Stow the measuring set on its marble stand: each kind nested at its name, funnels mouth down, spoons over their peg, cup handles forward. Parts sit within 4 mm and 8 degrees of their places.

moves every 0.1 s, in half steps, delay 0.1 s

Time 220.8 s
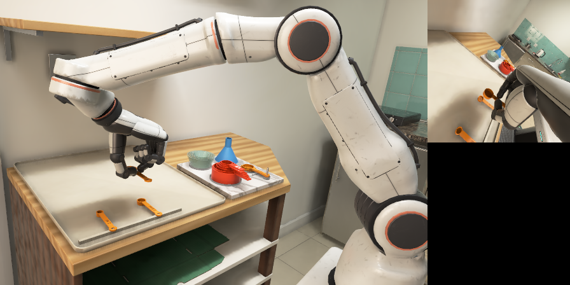C517 R465587441507599509565489575000t525552654i526579656m509563595r486559584l470558576e539500392

R600500587
R600500587502502497500
R599498588
R597498587
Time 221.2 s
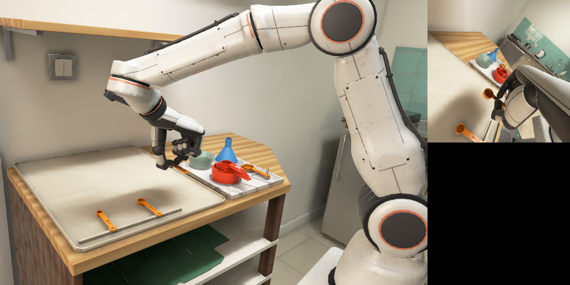C517 R486587459508599509565489575000t525552654i526578656m509563595r486559584l470558576e554492396

R598500586
R596500585503502499500
R596498585
R596498585
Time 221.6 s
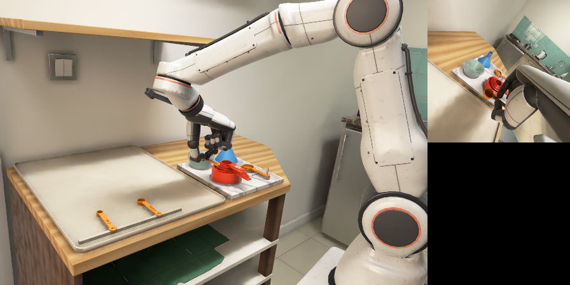C517 R506587478507599508566489574000t525552654i526578656m509563595r486559584l470558576e566488398

R597498587
R597500587
R597502587
R596514585502502497500
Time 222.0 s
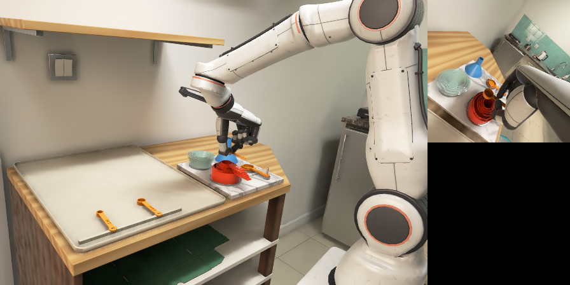C517 R529588499507599508566489574000t525552654i526578656m509563595r486559584l470558576e575486401

R589526578
R574540564
R558546551
R534536529
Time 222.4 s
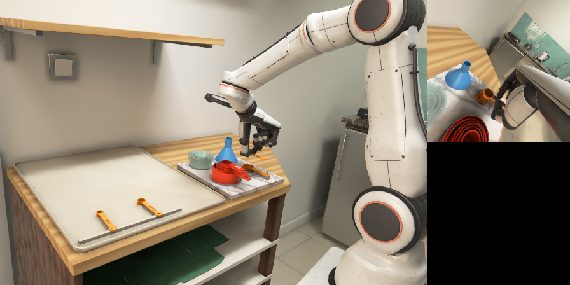C517 R544594512508599508566489574000t525552654i526578656m509563595r486559584l470558576e576486405

R517520515
R506508506
hold
hold
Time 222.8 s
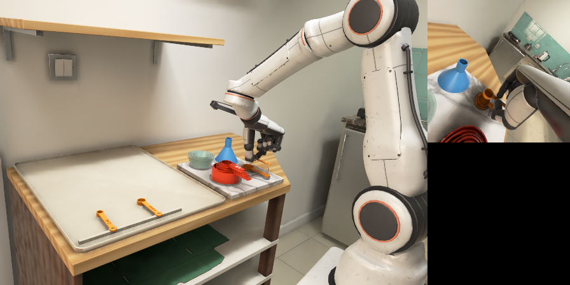C517 R547598515509599509566488574000t525552654i526578656m509563595r486559584l470558576e575487408

hold
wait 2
R501500498
R499500497
hold
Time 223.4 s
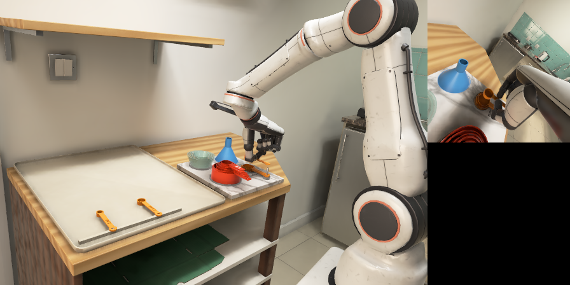C517 R547598515509599509566487574000t525552654i526578656m509563595r486559584l470558576e575487408

hold
hold
R503504495506500497500
R504508493510500494500
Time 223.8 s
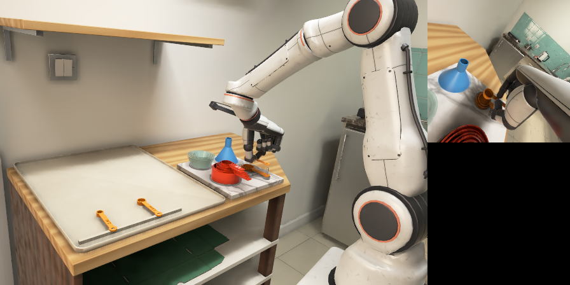C517 R547599515510599511566485573000t525552654i526578656m509563595r486559584l470558576e575487408

R504510493508500495500
R502510497
R501512498
R501516498
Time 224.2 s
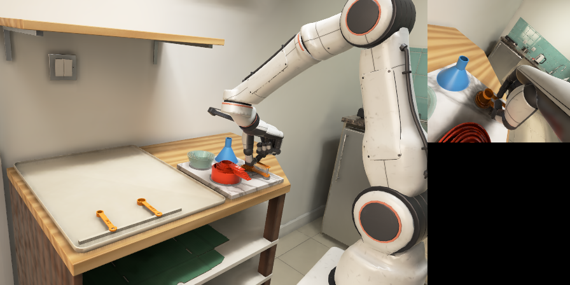C517 R548601515512598514566481573000t525552654i526578656m509563595r486559584l470558576e574488409

R501518498
R501518498
R500516500
R500514500
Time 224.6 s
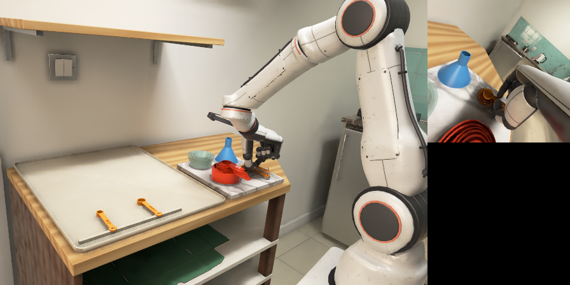C517 R548605515512598514566481573000t524552654i526579657m509563595r486559584l470558576e573489411

R503510499
hold
hold
hold
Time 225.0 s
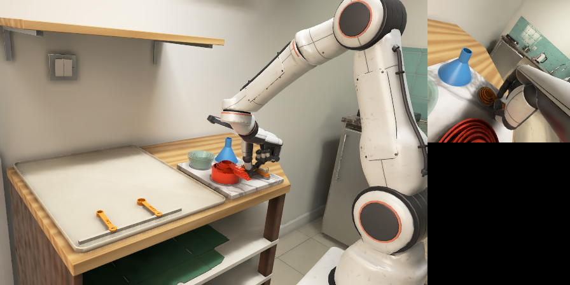C517 R548607515512598514566481573000t524552654i526579657m509563595r486559584l470558576e572489411

hold
R500498500500504500500
R502498501500506500500
hold
hold
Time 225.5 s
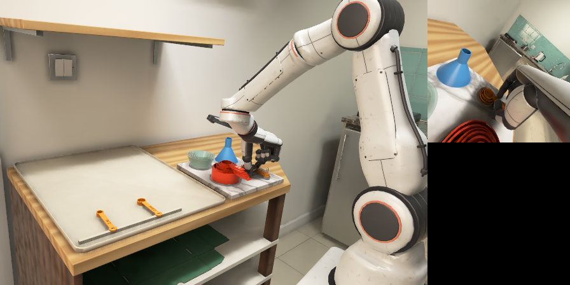C517 R548607515513598514568481571000t524552654i526579657m509563595r486559584l470558576e572489412

Rt500502500i501496498m500500499
hold
Ri501497499
Rt500501500i500499500m500500501
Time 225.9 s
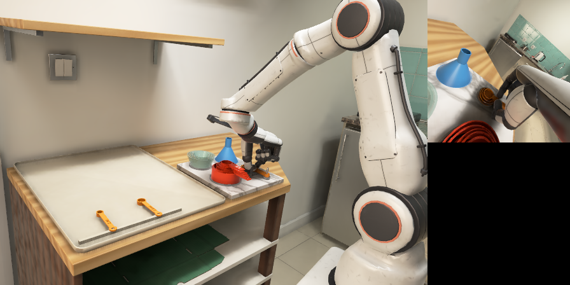C517 R548607515513598514568481571000t524552655i526578656m509563594r486559584l470558576e572489412

Rt500500499i499501500
Rt500499500i499502500
Rt500497500i500503500
Rt500496500i499505500m500500501r500500501l500500501
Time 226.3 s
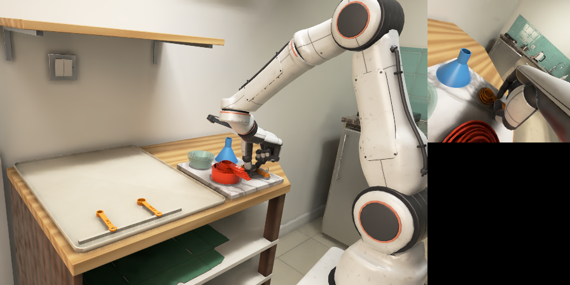C517 R548607515513598514568481571000t524551655i526580657m509563595r486559584l470558576e572489412

Rt500496500i499506500m500500503r500499503l500499502
hold
Rm499500503r499500504l500499502
Rm499500503r499501504l500500502
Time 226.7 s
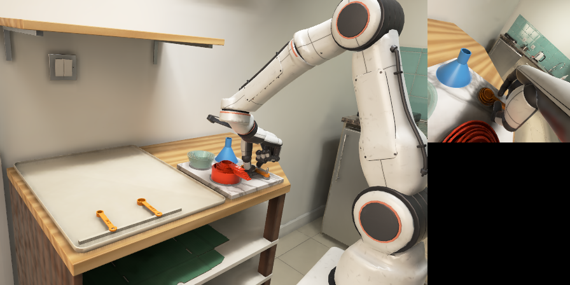C517 R548607515513598514568481571006t524547655i525586657m509563598r486558587l469557578e572489412

Rm500500503r500500503l500500502
Rm500500503r500500503l500500502
Rm500500503l500500502
Rm500500503r500499502l501500502
R501496498m500500503r500499502l501500502
R501486498m500500503
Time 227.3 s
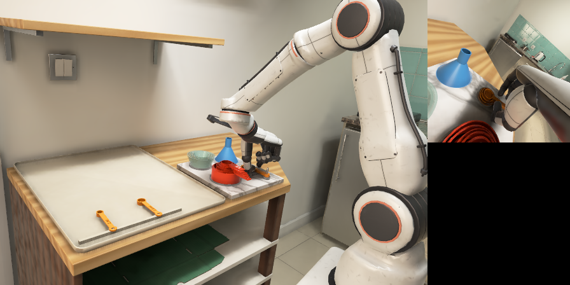C517 R548607515513598514568481571006t524547655i525587657m509562603r486558592l469557582e572489412

R499474497l500499502
R492452490
R482436480l501499501
R461444461
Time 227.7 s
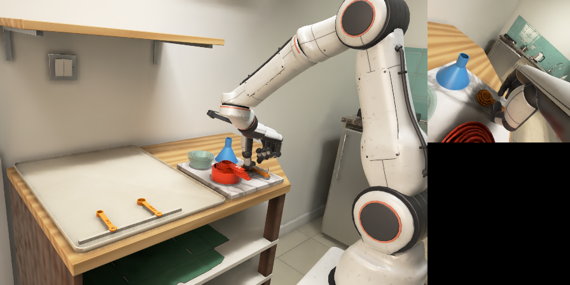C517 R547599514512598514568481571006t524547655i525587657m509562605r486557593l469556584e574487407

R438468440497500501500
R420488423
R409496414497498501500
R407502410496498502500
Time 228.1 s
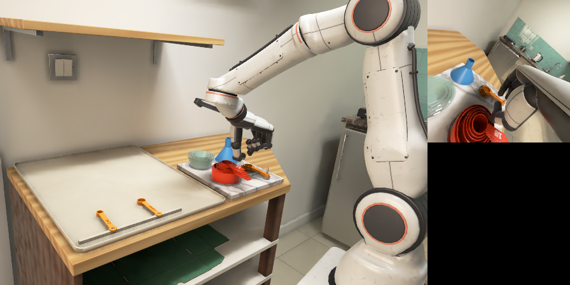C517 R535593502512598514568482571006t524547655i525587657m509562605r486557594l470556584e573487403

R403502408496498502500
R401500407496498502500
R402502406
R405502409494498503500
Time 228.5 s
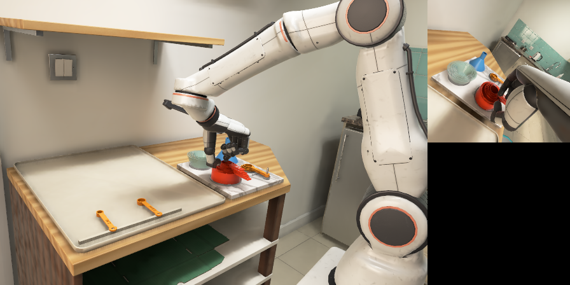C517 R514593483511598514567482572006t524547655i525587657m509562605r486557594l470556584e567488400

R405502409
R403500408495498504500
R405504409
R407516410495498504500
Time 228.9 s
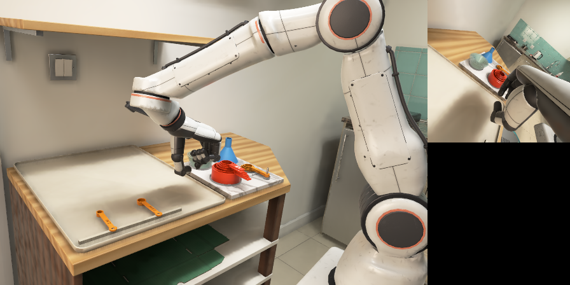C517 R490593461510599512566484573006t524547655i525587657m509562605r486557594l470556584e554492396

R412530413
R425544426496498502500
R441552442496498502500
R466540466
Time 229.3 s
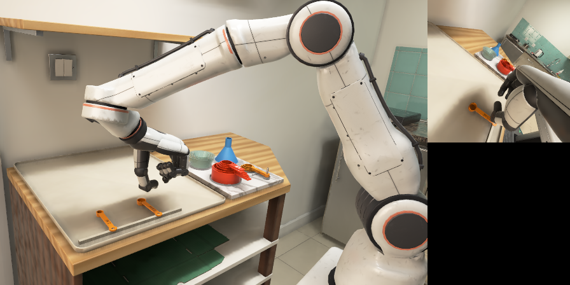C517 R472600444510599511566485574006t524547655i525587657m509562605r486557594l470556584e540500393

R486524485
R498508496
hold
hold
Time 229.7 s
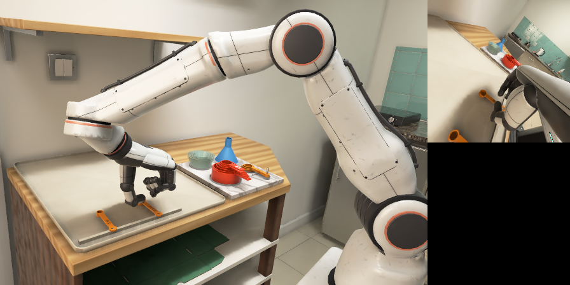C517 R469605440509599510566487574006t524547655i525587657m509562605r486557594l470556584e538501392

hold
hold
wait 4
R503500506t500501500i500499500
R505504512
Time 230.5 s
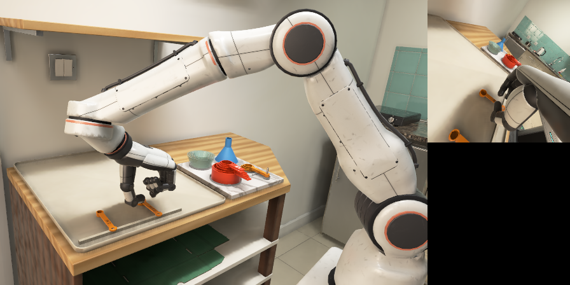C517 R469605441508599510565487574006t524547655i525587657m509562605r486557594l470556584e538501393

R504514516
R503524518
R502526513
R504524505
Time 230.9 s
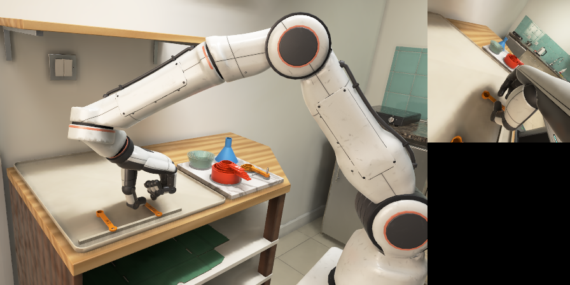C517 R469609444509599510566487574005t524548655i525586657m509562605r486557594l470556584e537503394

R504516500
R503508499
hold
hold
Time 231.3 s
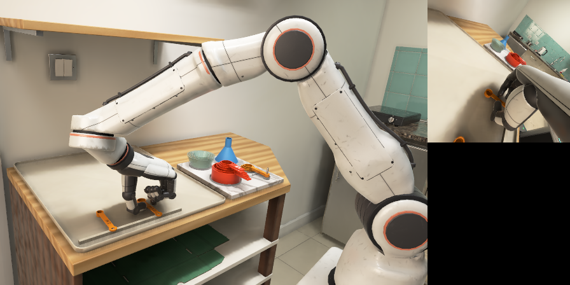C517 R469613444509599510566487574005t524548655i525586657m509562605r486557594l470556584e535504394

hold
Rt500504500i501494499
hold
Rt500504500i501495500
Rt500503500i500495500
Rt500503500i499500500
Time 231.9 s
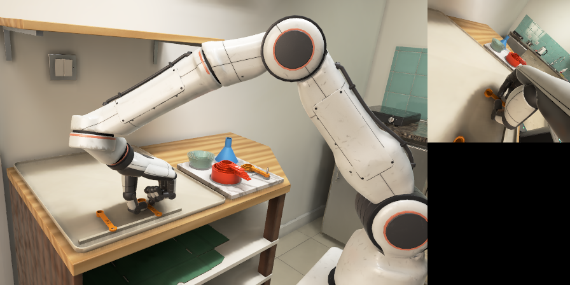C517 R469613444508599510566487574000t524552655i526581657m509562605r486557594l470556584e535504394

Rt500500499i500499499m500500499
Rt501501498i501497498m500500496r500500496l500501497
Rm500499495l501500496
Rt500502499i500497499m500500495r500500496l501501496
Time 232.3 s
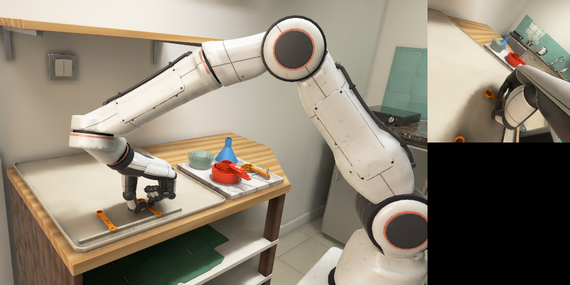C517 R469613444508599510566487574000t525552654i526579656m509562603r486557591l470556582e535504394

Rm500500495r500500496l501501497
Rm500500496r500500496l500501497
Rm500500496r500501496l500501497
Rm500501497
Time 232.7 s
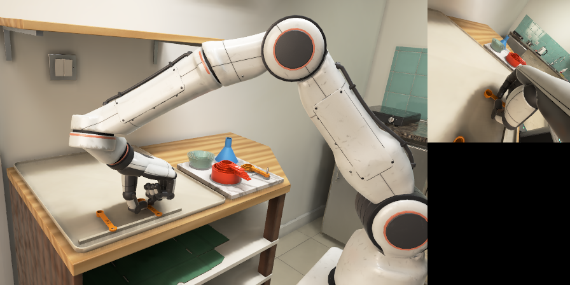C517 R469612444508599510566487574000t525552654i526579656m509562597r486557586l470557578e535504394

R503494502
R503484502r499502499l500500499
R509462508
R520436517
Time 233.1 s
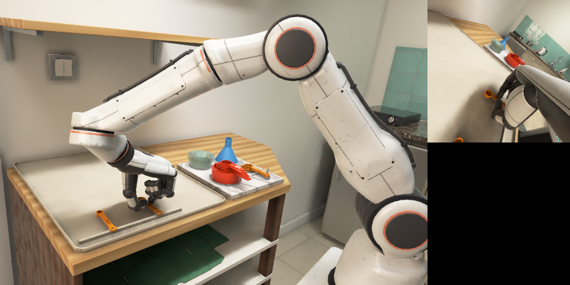C517 R469610444509599510566487574000t525552654i526579656m509563594r486559584l469558576e536503394

R539420532
R560414552
R578422569
R590440580
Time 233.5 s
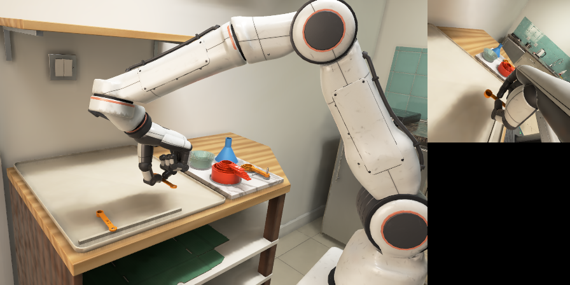C517 R479593453508599509565488575000t525552654i526579656m509563594r485560584l469558576e547496395

R595466583
R598486586501502498500
R596498585
R600500587
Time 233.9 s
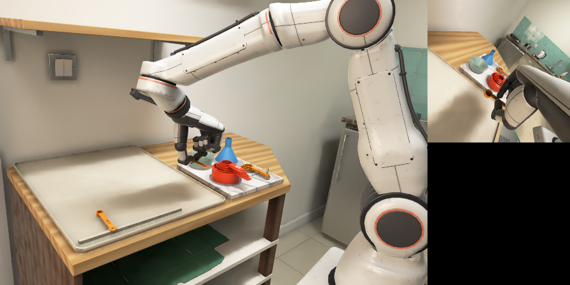C517 R501587473508599508566489574000t525552654i526579656m509563594r485560584l469558576e565488398

R596498585503502499500
R598498586
R598500586503502499500
R599502588
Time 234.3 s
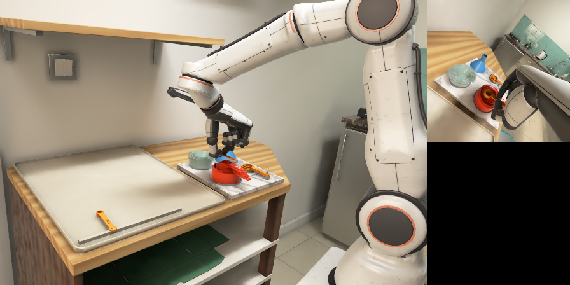C517 R519587489507599508566489574000t525552654i526579656m509563594r485560584l469558576e572486399

R595508583
R593522582504502498500
R583536572
R566546557503502499500
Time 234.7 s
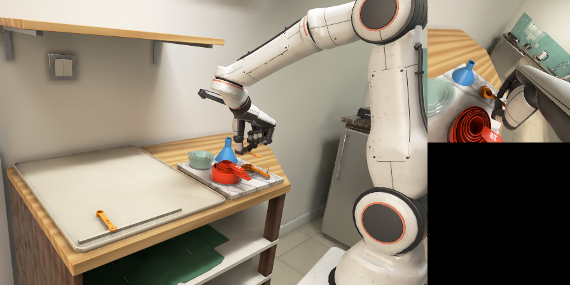C517 R539591507507599508567489574000t525552654i526579656m509563594r485560584l469558576e577486402

R545542538
R525528521
R509512508
hold
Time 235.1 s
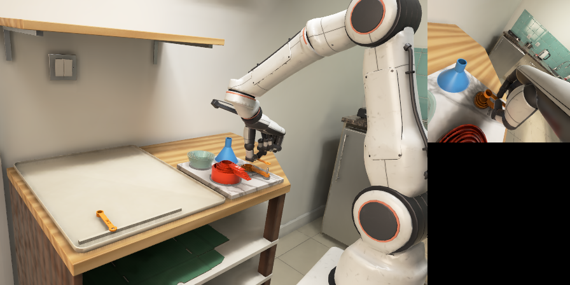C517 R548598515507599508567489573000t525552654i526579656m509563594r485560584l469558576e576487408

R500502500
hold
hold
hold
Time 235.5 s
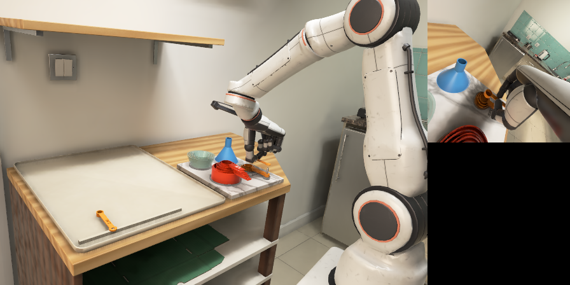C517 R548599515508599509567488573000t525552654i526579656m509563594r485560584l469558576e576487408

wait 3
R499498497
hold
Rt500502500i501497499
hold
R501500498
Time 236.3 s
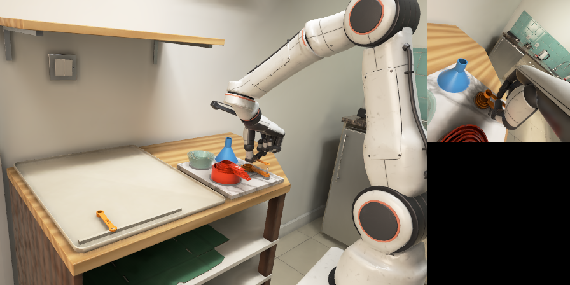C517 R547599515508599509567488573000t525552654i526579657m509563594r485560584l469558576e576487408

R502502497502500497500
R503506495508498491500
R503508495508498491500
R502508497505500496500
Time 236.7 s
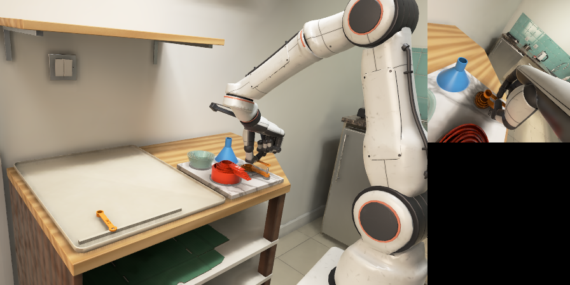C517 R548599515511599512567484573000t525552654i527578657m509563594r485560584l469558576e575487408

R501510498
R501514498
R501514498
R501514498
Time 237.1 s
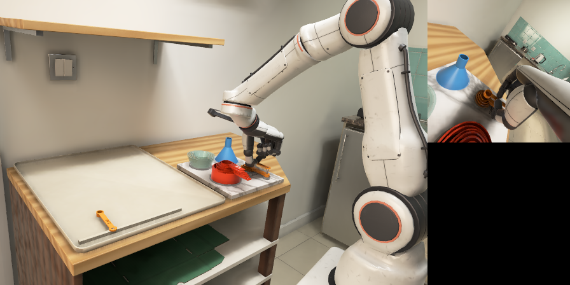C517 R548602514513598514566481573000t525552654i527578657m509563594r485560584l469558576e574488409

R501514498
R500514500
R500510500
hold
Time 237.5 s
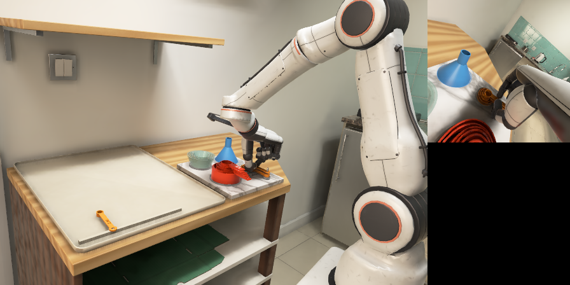C517 R548605514513598514566482573000t525552654i527578657m509563594r485560584l469558576e573489411

R501500498
hold
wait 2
R503498499500504500500
R504498500500506500500
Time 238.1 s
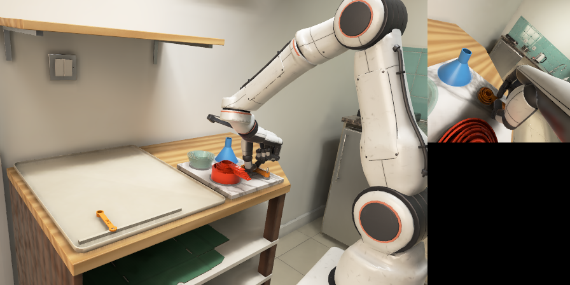C517 R548606514513598514566482572000t525552654i527578657m509563594r485560584l469558576e572489411

hold
R503500499500502500500
hold
hold
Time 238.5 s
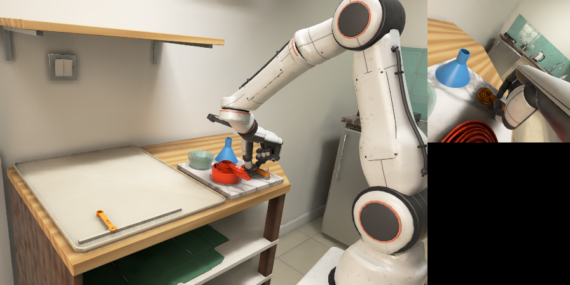C517 R548606514513598513568482571000t525552654i527578657m509563594r485560584l469558576e572489412

hold
hold
Rt500501500i500499500
Rt500499500i500501500
Rt500498500i500502500
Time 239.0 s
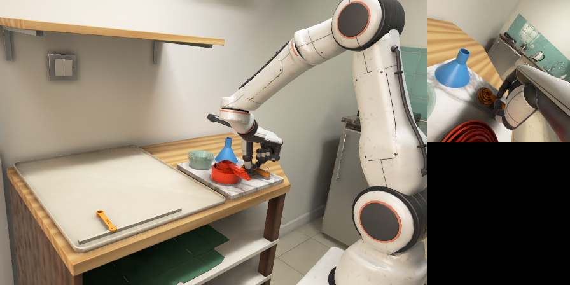C517 R548606514513598513568482571000t525553655i527579657m509563594r485560584l469558576e572489412

Rt500497500i500503500
Rt500497500i500503500
Rt500494500i499506500m500500502r500499502l500499502
Rt500494500m500499506r500498504l501498504
